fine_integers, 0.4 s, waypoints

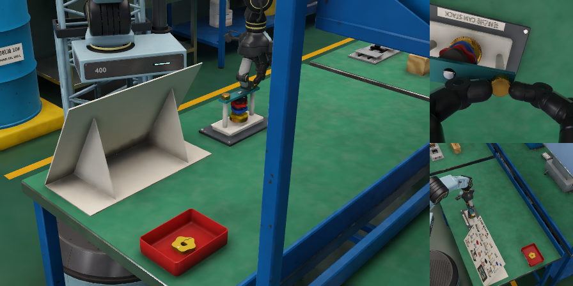R 430 367 976, -1 3 -100, -59 80 3, 18, tips 0 -22 157, 30 98 175, 0 19 159, -30 100 175. Base. Camera 1905 -309 1640, -83 31 -47, 34 94 2
42993,36666,97616,9809,-29790,-442,1757,0,-2233,15712,3034,9807,17485,0,1854,15937,-3034,9962,17453,0,0,0

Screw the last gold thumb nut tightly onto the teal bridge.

43369,36529,97616,-2614,-31377,-523,344,0,-1155,15173,3034,9407,17585,0,119,15074,-3034,9762,17553,12,10,4
